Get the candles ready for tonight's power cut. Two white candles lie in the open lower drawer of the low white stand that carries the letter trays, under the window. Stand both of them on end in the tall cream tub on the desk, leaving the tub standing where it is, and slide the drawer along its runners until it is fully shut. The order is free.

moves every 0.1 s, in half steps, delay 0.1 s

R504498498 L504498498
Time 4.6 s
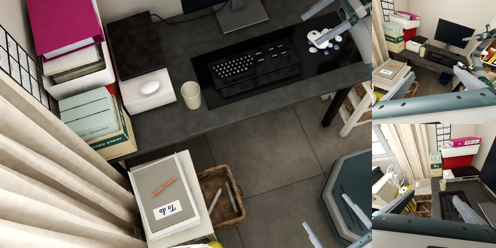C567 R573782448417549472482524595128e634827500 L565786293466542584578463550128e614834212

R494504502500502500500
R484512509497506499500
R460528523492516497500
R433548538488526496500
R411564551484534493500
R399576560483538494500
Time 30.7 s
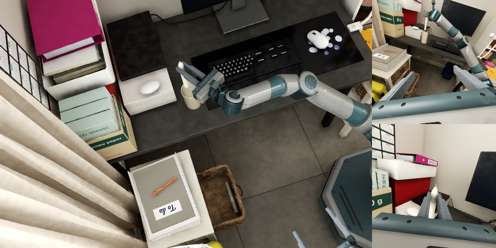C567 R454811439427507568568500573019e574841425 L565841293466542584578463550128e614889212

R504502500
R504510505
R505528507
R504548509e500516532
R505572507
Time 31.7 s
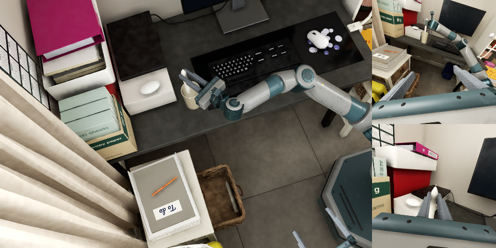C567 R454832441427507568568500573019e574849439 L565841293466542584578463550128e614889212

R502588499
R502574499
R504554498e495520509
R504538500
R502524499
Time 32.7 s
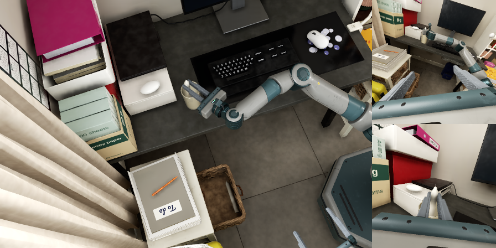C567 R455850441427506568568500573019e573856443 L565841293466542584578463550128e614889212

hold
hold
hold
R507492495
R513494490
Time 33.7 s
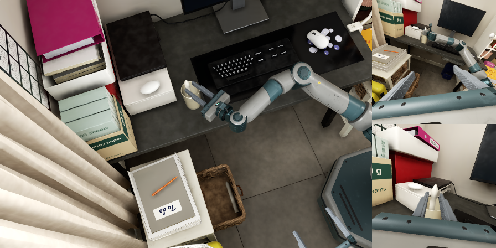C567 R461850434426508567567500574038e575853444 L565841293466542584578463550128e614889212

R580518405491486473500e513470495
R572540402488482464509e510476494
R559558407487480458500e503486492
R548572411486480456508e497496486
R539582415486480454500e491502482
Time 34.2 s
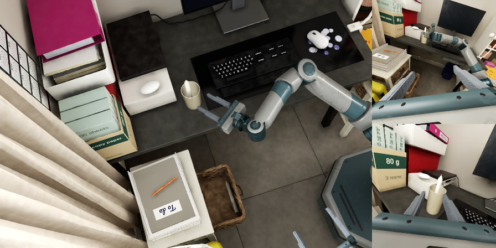C567 R474854418423523559560493580057e578849444 L565841293466542584578463550128e614889212

R533590417486480454508e484506476
R530594419485482452500
R528598420485484452508
R528602420484488450500
R527604418485490452508
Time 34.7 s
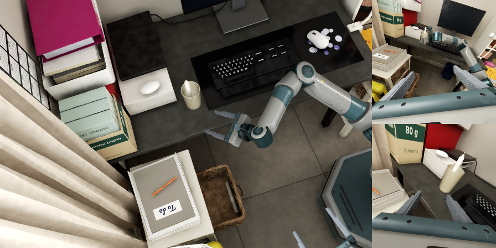C567 R481874400430555545544484588081e574851439 L565841293466542584578463550128e614889212

R525606419484492450500
R523610419487492451508
R523614419486494450500
R521618420486496450509
R521620418486498450500e458544418
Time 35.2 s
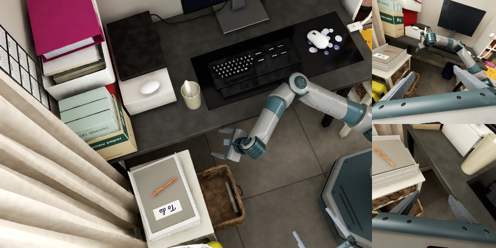C567 R485896384451580535533480592106e566857427 L565841293466542584578463550128e614889212

R520622416489500451500
R519624414489500451500
R521620418490502454500
R519610425490502459500
R517590437491502467500
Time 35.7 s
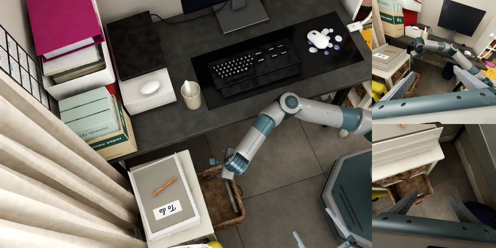C567 R488921367481594528526477594106e558868409 L565841293466542584578463550128e614889212

R513566453493500477500
R510540472496500484500
R505520487
hold
hold
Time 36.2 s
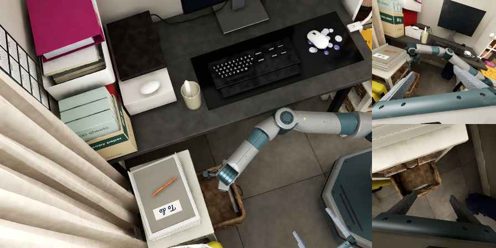C567 R490932359495597525523477595106e556874401 L565841293466542584578463550128e614889212

hold
hold
R502504499e500508494 L503504501e498510501
R502514499e500520494 L503514501e498520501
R503530501e500534494 L503530501e498534501
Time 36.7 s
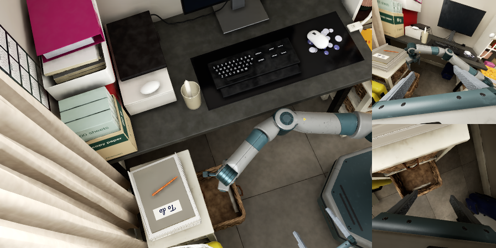C567 R490933359495597524523477595106e556874401 L565841293466542584578463550128e614890212

R501544502e500550494 L500544500e500550500
R501558502e498560496 L500558500e500562500
R501562502e498564496 L501562502e501566497
R502564499e498566496 L503564501e499568498
R502560499e498564496 L503560501e500566500
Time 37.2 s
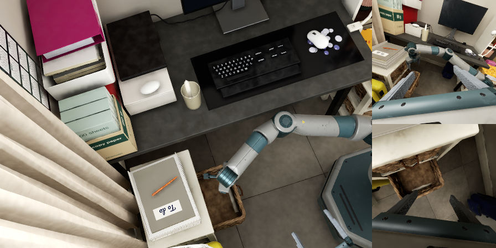C567 R490943359495597525523477595106e556885401 L565851293466542584578463550128e615900211

R502554499e498560496 L503554501e500560500
R501550502e498554496 L503550501e500554500
R501544502e500550496 L503544501e500550500
R503544501e500550496 L503544501e498550501
R502548499e500554496 L500548500e498554501
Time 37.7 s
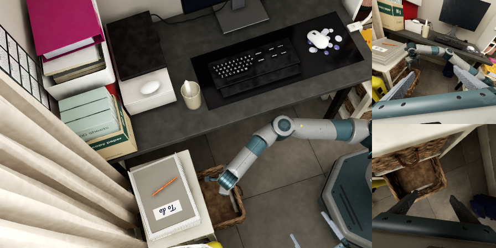C567 R490954359495597525523477595106e556895401 L565862293466541584578463550128e615911211

R502548499e500554494 L501550502e498554501
R500548500e500554494 L500548500e498554501
R501546502e500552494 L503546501e498552501
R501548502e500554496 L503548501e500554500
R503548501e500556496 L503550501e498554501
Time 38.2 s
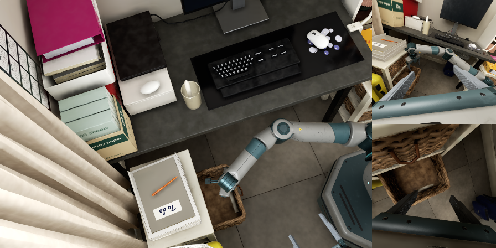C567 R490963359495597525523477595106e556905401 L565872293466541584578463550128e615921211

R502552499e500558496 L501552502e498556501
R502552499e498558496 L502552499e498558501
R500546500e498552496 L503546501e501550502
R501542502e500548496 L503540501e500546500
R501532502e501544493 L501532502e497538503
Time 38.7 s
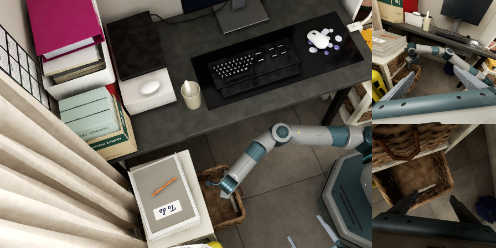C567 R490974359495597525523477595106e556915401 L565882293466542584578463550128e615931211

Re501532493
hold
L503500501
hold
hold
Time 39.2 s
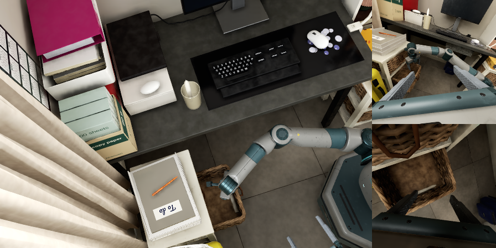C567 R490977359495597524523477595106e556918401 L565885293466542584578463550128e614933212

hold
hold
R496510506496500500500
R489524511488498498500
R477550522479496496500
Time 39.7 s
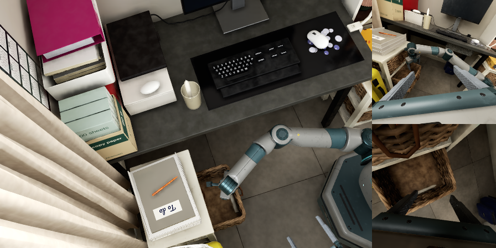C567 R490978360495597524523478595106e556919402 L565885293466542584578463550128e614934212

R467570531471496492500
R462588535468496489500
R468598533469496489500
R479608524478496489500
R492614516486496493500
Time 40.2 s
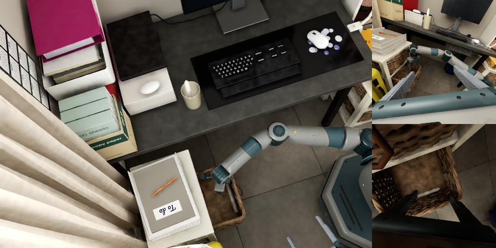C567 R484991365500600507520493598106e555928408 L565886293466542584578463550128e614934212

R499616509493496492500
R505618507497498493500
R508616503499498492500
R510610503499498492500
R510598503
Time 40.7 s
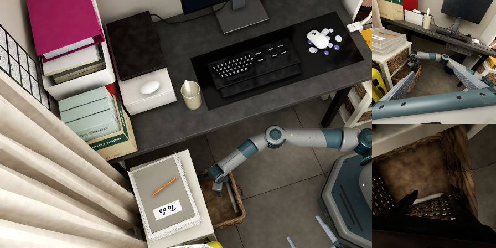C567 R484999367506600501518498598106e554942408 L565886293466542584578463550128e614934212

R510582503
R508564499
R509546496
R509528490
R508516484500500500503
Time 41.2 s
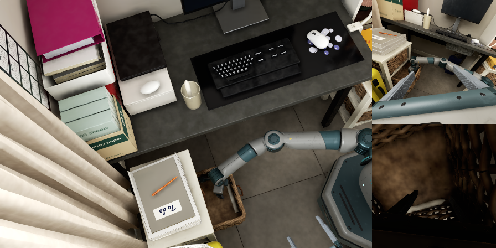C567 R485999367509600500517498599106e554952407 L565886293466542584578463550128e614934212

R504506479498502501500
R499502477499504503500
R492500475498508505500
R486500477499510507504
R480500478499514509500
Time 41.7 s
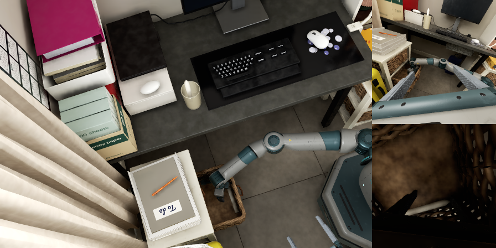C567 R485999363507600499519499598113e554953404 L565886293466542584578463550128e614934212

R476498479501516513500
R475498480502518514500
R473498481503518514500
R477498486503514512500
R483498490501512508503
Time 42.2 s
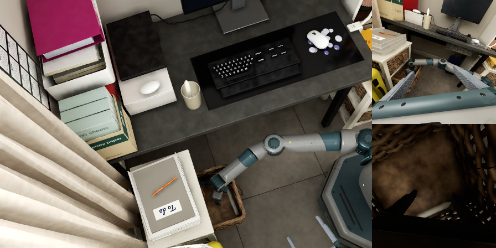C567 R480999359499600500530500595113e554953400 L565886293466542584578463550128e614934212

R490498496
hold
R499498498
hold
hold
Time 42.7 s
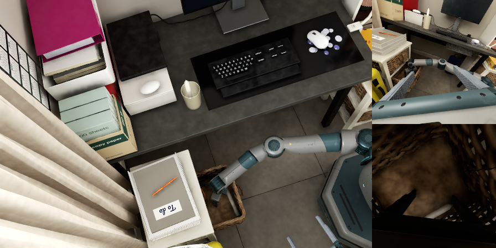C567 R479999358497600501534500594116e553953400 L565886293466542584578463550128e614934212

hold
hold
R500498504500504500500
R499498509500508500500
R498498516499516498500
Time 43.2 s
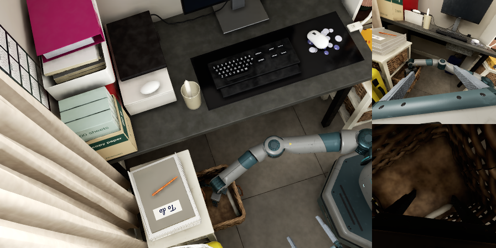C567 R479999358497600501535500594116e553953400 L565886293466542584578463550128e614934212

R498498522498524496493
R498496527500532494500
R499496530499538492486
R502494532501542491500
R506494530501544491490
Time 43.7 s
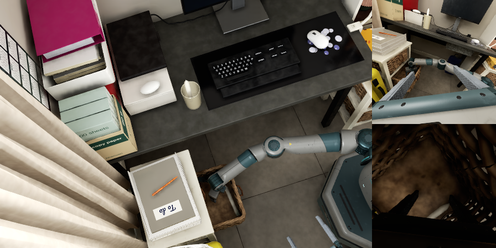C567 R478999362501600500552499585101e554953399 L565886293466542584578463550128e614934212

R508494531503546490500
R508494531503548490491
R508494531503548490500
R509494529503548492495
R511494526503548492500
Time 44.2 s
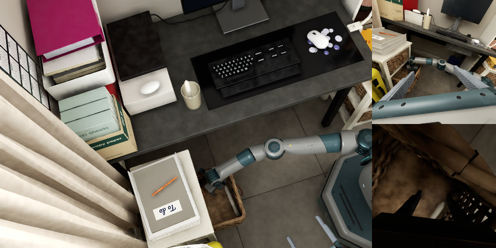C567 R479999368507600500574495567082e554953397 L565886293466542584578463550128e614934212

R514494523506548493495
R514496518504546494500
R516496513505544496500
R515496505503536497500
R515496494503526497500
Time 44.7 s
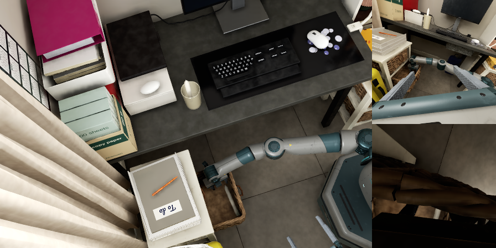C567 R481999372511599500592489537072e554953400 L565886293466542584578463550128e614934212

R512496482502516499500
R512498476
R509498470500500500500
R507498469497496499500
R506498467496494500500
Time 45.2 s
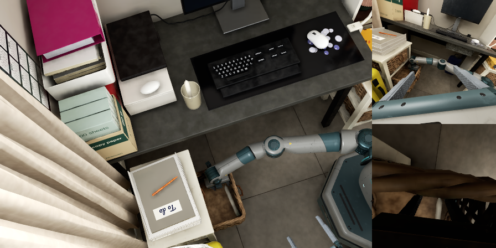C567 R483999369512599500595488528072e554953399 L565886293466542584578463550128e614934212

R502498469494490500497
R498498468493486503500
R496500469491482504490
R492502471490476506500
R491502473488472507485
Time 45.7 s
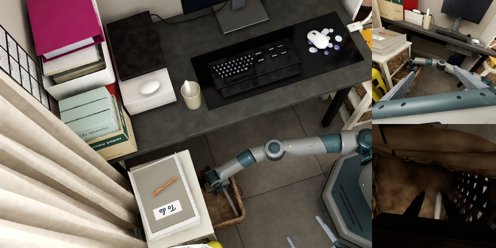C567 R483999362512599496593491537059e554954396 L565886293466542584578463550128e614934212

R490502476486466508500
R492502481486464508494
R495502487487468505500
R496502491491476504500
R498500494494486502500
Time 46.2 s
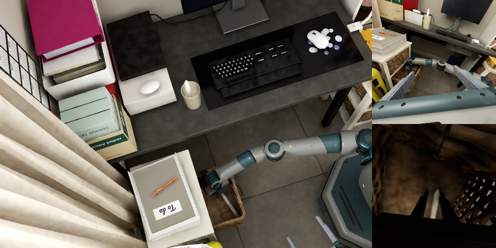C567 R481999358509599490582499557038e554955396 L565886293466542584578463550128e614934212

hold
hold
R502496499500500500492
hold
R502498499
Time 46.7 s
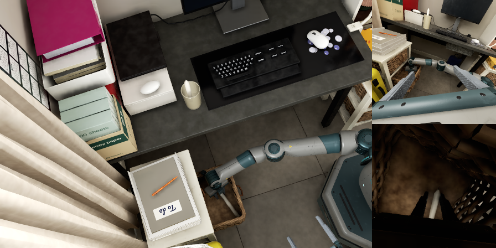C567 R481999358509599489580500560030e554955395 L565886293466542584578463550128e614934212

hold
hold
R503498501
R503498501500500500470
hold
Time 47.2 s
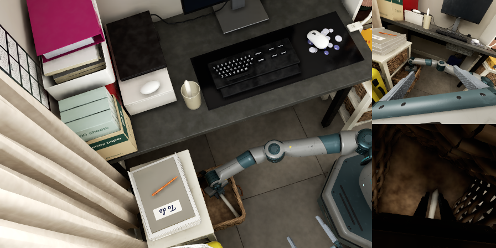C567 R481999357509599489580500560030e554955395 L565886293466542584578463550128e614934212

hold
hold
hold
hold
R503490503501500502500
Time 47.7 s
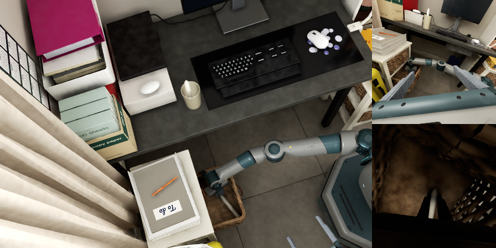C567 R480999358509599489580500560019e554955395 L565886293466542584578463550128e614934212

R506480504
R505454507500502504500
R504428509499508503500
R501416513498520501500
R498414512499532498500
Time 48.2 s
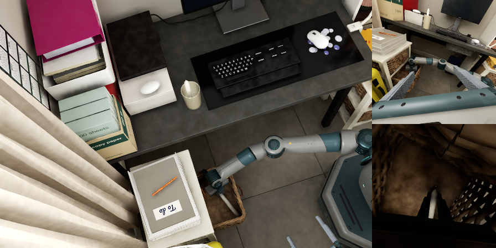C567 R481999359506599489581501558019e553950403 L565886293466542584578463550128e614934212

R496422510498542496500
R495426509498548496500
R496424510500548496500
R496418510500546496500
R496404512499534498500
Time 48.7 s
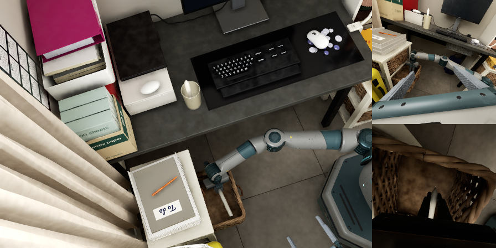C567 R480999361505599487595500532019e553942406 L565886293466542584578463550128e614934212

R498390516500524500500
R500374517502512504500
R503364518505506507500
R506360519510502509500
R506358519513500510500
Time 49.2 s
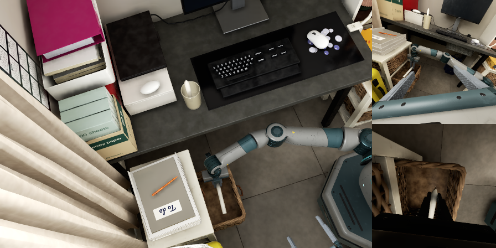C567 R479991363502599487598500519019e554932409 L565886293466542584578463550128e614934212

R505358517517500510500
R504358516519500514500
R502366514521500515500
R500378511519500516500
R500406506516500513500
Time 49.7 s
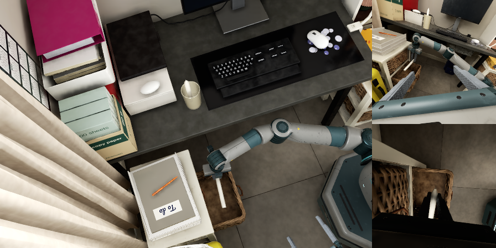C567 R480961367493600499598507520019e558913405 L565886293466542584578463550128e614934212

R500434506512500508500
R502462504
R501482502
hold
R503496501501500502500
